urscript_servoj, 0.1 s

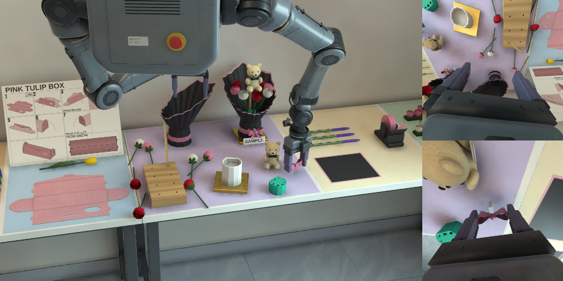R joints 43 50 -101 62 -34 -6 -112, 362 -446 40, 1 1 -100, 57 -82 0, 63. L joints 17 -5 -51 95 27 -112 26, 387 -64 312, 0 0 -100, 0 100 0, 94. Torso joints 659. Base. Camera -1530 -168 1227, 87 1 -50, 2 -100 1
servoj([0.7542, 0.8688, -1.7625, 1.0893, -0.5922, -0.0967, -1.9630]) # right
rq_move(84) # right
servoj([0.2938, -0.0957, -0.8984, 1.6551, 0.4717, -1.9520, 0.4481]) # left
rq_move(0) # left
set_torso([0.659])
set_base([0.000, 0.000, 0.0000])

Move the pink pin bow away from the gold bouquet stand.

servoj([0.7386, 0.8356, -1.7661, 1.0295, -0.5743, -0.0761, -1.9733]) # right
rq_move(107) # right
servoj([0.2936, -0.0961, -0.8976, 1.6548, 0.4717, -1.9517, 0.4474]) # left
set_base([0.000, 0.000, -0.0003])
